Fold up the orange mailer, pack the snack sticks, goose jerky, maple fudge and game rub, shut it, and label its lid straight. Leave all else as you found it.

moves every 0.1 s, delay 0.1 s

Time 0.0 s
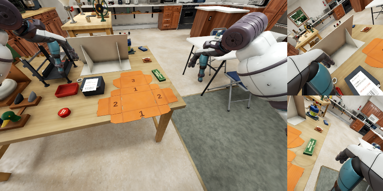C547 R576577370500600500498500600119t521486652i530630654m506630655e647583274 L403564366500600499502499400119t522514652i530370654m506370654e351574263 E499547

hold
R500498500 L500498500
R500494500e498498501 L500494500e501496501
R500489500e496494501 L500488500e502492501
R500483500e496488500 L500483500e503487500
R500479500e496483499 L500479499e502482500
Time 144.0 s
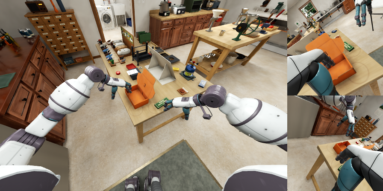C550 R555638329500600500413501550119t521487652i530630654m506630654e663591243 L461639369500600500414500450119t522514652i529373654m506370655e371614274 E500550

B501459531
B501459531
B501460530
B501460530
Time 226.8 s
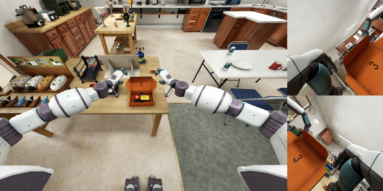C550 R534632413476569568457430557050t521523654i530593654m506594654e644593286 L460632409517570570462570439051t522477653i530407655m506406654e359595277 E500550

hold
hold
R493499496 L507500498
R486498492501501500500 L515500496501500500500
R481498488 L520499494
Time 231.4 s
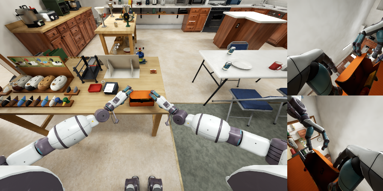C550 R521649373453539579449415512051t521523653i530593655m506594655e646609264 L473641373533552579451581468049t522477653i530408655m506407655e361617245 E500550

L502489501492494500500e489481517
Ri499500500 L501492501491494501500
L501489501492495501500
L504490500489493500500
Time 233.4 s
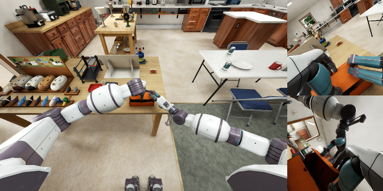C550 R521649373454539579449415512049t521523653i529593655m506592654e646609264 L500644375501599510493510401050t522477653i530406655m506407655e391610300 E500550

R500500501
R505493502498501500500m500501500 Li500501499
R512484503496502499500
R513482506493503499500e510494489
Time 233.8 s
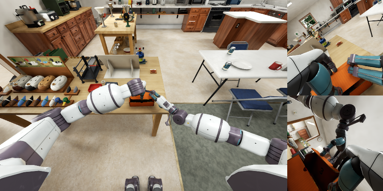C550 R522647373454540579449415514050t521523653i529593655m506592654e648607262 L500644375501599510493511401050t522477653i530406654m506407655e391610300 E500550

R509487508491504499500e503503487 Li500501500
R505493509489504499500e498510488
R504492510490504499500e496511489
R504494509490504499500e496510492
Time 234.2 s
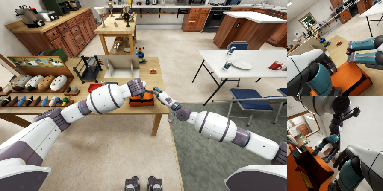C550 R526643376459550576448418525050t521523653i529593655m506593654e648608259 L500644375501599511493511401050t521477653i530407654m506407655e391610300 E500550

R503492509490504500500e501497504 Li500501501
R503491510489504500500e508479519
R504491513488505499500e512465531
R505493514486505498500e511460534
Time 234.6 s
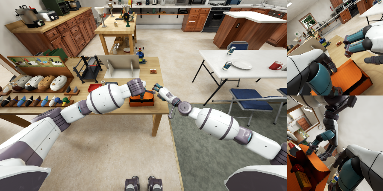C550 R527640380463562569450424541050t521523653i529593655m506593654e650603263 L500644375501599511493511401050t521477653i530407655m506407655e391610300 E500550

R507493515485506498500e509461532
R506492514485505498500e506464530
R505494515484504497500e503464531
R503494519484501496500e500462535 Li500501499
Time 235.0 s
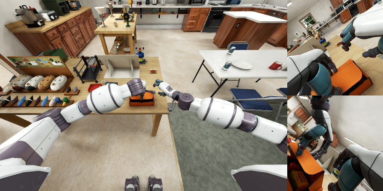C550 R530638385470576558451436559050t521523653i529593655m506593654e653589276 L500644375501599510493510401050t521477653i530407655m506407655e391610300 E500550

R502493522483500496500e497459537 Li500501499
R501496522483499495500e494460537
R499498521486496494500e491462536
R496502519489491494500e488462535
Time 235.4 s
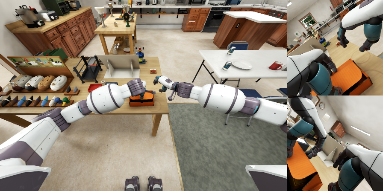C550 R531637393476589540447454571050t521523653i529593655m506593654e650574290 L500644375501599510493510401050t521477653i530408654m506407655e391610300 E500550

R494505518491488494500e485461536
R493504519492488494500e481455539
R493506517492489494500e478454538 Li500500501
R494504515494490495500e478458533
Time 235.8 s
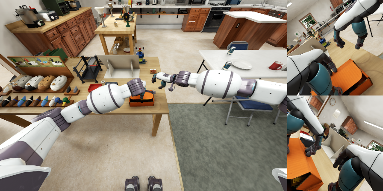C550 R529639399479595525432468566050t521523653i529593655m506593654e643558304 L500644375501599510493510401050t521477653i530407654m506407655e391611300 E500550

R495503512495491496500e478463527
R496505509496492497500
R496504511497493497500
R496505511497492496500e485497514 Li500500499
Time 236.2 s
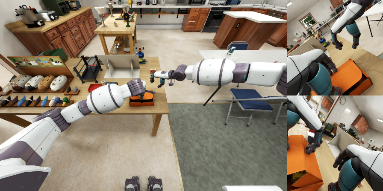C550 R527641404482597518424475559050t521523653i529593655m506593654e637548312 L500644375501599511493511401050t521477653i530407655m506407655e391610300 E500550

R495506510496492496500
R494505510496491497500
R491510512497487498500 Li500501500
R487517514498481498500
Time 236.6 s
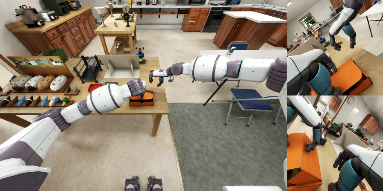C550 R525643408485598510415482550050t521523653i529593655m506593654e630554317 L500644375501599510493510401050t521477653i530406654m506407655e391610300 E500550

R483524515498477499500
R479529517500472501500 Li500502500
R476536515501470503500e440548521 L499501500501500500500
R478542509501476504500e444540517 L499505501505500500500
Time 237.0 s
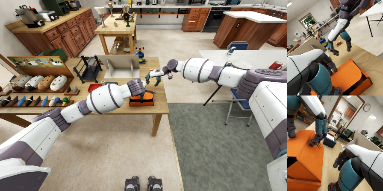C550 R517652414482598503403482518050t521523653i529593655m506593654e612575324 L500644375501599511493511401050t521477653i530407655m506407655e391610300 E500550

R483540503501486502500e458529510 L499509501511500499500
R490535495e478520502 L499514502514500499500
R495524491e494512497 L500514504515500499500i500499500
R499511490e505504495 L500513508511500499500
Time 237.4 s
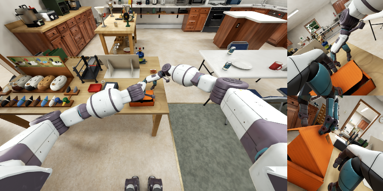C550 R511668414479598500402479500050t521523653i529593655m506593654e600584326 L500647376501597525494525403050t522478653i530408654m506407655e390614294 E500550

R501509488e509503495 L500516510
R500505493500500500500 L500517509504501499500
L500517505506501500500
R500501500 L500519498507500500500
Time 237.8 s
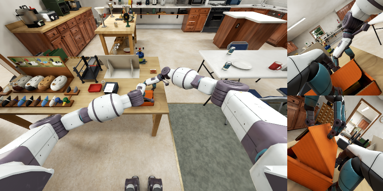C550 R511670411479598500402479501050t521523653i529593655m506593654e602585325 L500652380502595532494532406051t521478653i530406655m506407655e389616293 E500550

L499517495t500498500i500501500
L500514494497500500500
L500509496488500501500e502494509
Ri501500500 L500506499482500501500t500496500i500502500e505488517
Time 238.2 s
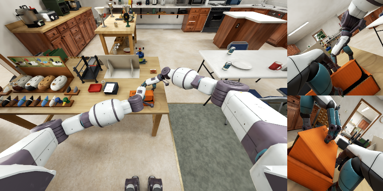C550 R511670411479598500402479501050t521523653i529593655m506593654e603585325 L500658378502594535493535406054t521479654i530405655m506405655e390618291 E500550

L500504500481500501500e506488519
L500507496484500501500t500493499i500503500
L500510493488500501500t500493499i500503500
L500511493493500501500t500493499i500505499m500505499
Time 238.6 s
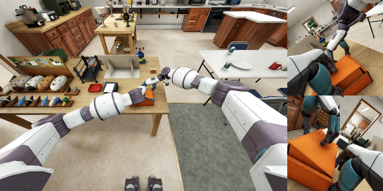C550 R511671410479598500402479501050t521523653i530593655m506593654e603585324 L500660376501599513493513401049t522475653i530407655m506405655e391615295 E500550

L501508496t500498499i500504499m500503499
L500507497498500500500t500505501i500499500m499500500
Lm500498501
L500502500t500505501
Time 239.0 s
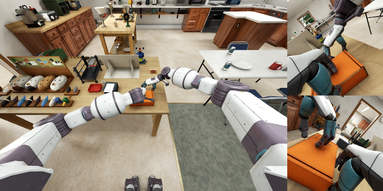C550 R511670411479598500402479501050t521523653i530593655m506593654e603585325 L500663374501600508493508401046t522474653i530407654m505408654e392616295 E500550

hold
R500500500 Lm500499500
R500497502t500503500i500497500m500497500 L500496500t500495500i500502500m500503500
R500490506t500506500i500493500m500493500 L498485501t500492500i500506500m500507500
R502479508t500509500i500490500m500491500 L488475504501500500500t500489500i500510500m500510500
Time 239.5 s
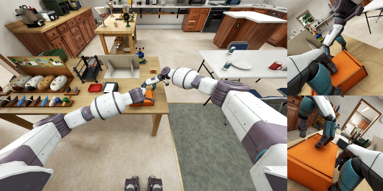C550 R511670411479598500402479501047t521524653i530592655m506591654e603584325 L500662374501600508493508401046t522475654i530408655m506409654e392615295 E500550

R505468507t500511500i500489500m500490500 L471471509502499500500t500495500i500511500m500505500e476480498
R509461499500500498500t500510500m500490500 L453476512503499500500t500496500i500505500m500505500e463476490
R512453489500501495500t500508500i500494500m500495500e530463498 L443478515503499500500t500500499i500500499m500501500e457474483
R516454480499502491500t500502500i500496500m500496500e536456495 L438481516504499500500t500496499i500501500m500502500e455474479
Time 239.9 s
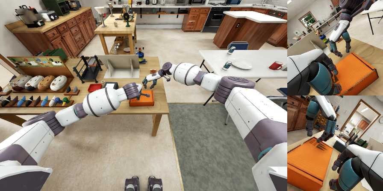C550 R514656412481598501402481501023t521536653i530580655m506579655e609575325 L487652378500599511494511401029t522467654i530418655m506417655e379607292 E500550

R521460475499504489500t500503500e536454492 L437479518504499499500t499500500i500501500e457472477
R526474477499503489500t500501499i500497499e531463490 L437481517504499500500t499500500i500499500e459472475
R530487485499502493500t500499500i500499500e525478489 L437480518504499500500t500494499i500503499m500503499e462472475
R527496494t500499500i500499500e516492491 L438481518504499500500t500501500i500499500m500501500e465471475
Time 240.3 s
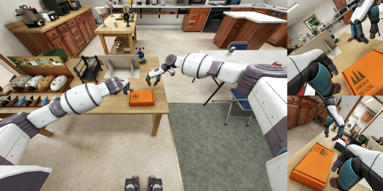C550 R523642404495600501400495505017t521539653i530576654m506577655e623560322 L462644385501599517495517402027t521466653i530418654m506418654e363596283 E500550

R516500499t500504499i500497499m500498499 L437481519504499500500t501496499i500503500m500501500e468471475
Rt501509498i500494498m500497499 L439481518504499499500t501492498i500505499m500502499e471472475
Rt500499500i500501500m501500500 L443482516504499499500t501488497i500508498m500504499e475475477
Rt500497501i500502501m500501501 L449485513504499500500t499504502i500498501m500500501e480478480
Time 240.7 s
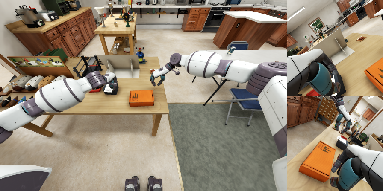C550 R529642403496600500400496506009t522543652i530572653m506574654e625559320 L437636392501598522496522403017t522459651i530423653m506421654e351584273 E500550

Rt499496502i500504502 L458486512t499508502i500496502m500498501
L470490509502500500500
Ri500501500 L485496504m500499500
Rt500501500
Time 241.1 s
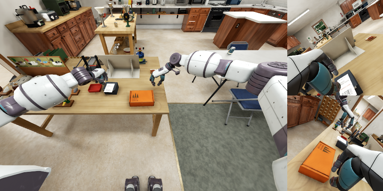C550 R529642403496600500400496505016t521539654i530576655m506576655e625559320 L421631397501597526497526403024t521464653i530420655m506420654e346579268 E500550

hold
hold
hold
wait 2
R499501500
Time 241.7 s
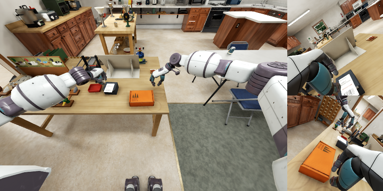C550 R529642403496600500400496505016t521540653i530576655m506576655e625559320 L421631397501597526497526403024t521464653i530420655m506420654e346579268 E500550

hold
hold
hold
L499512492509499500500
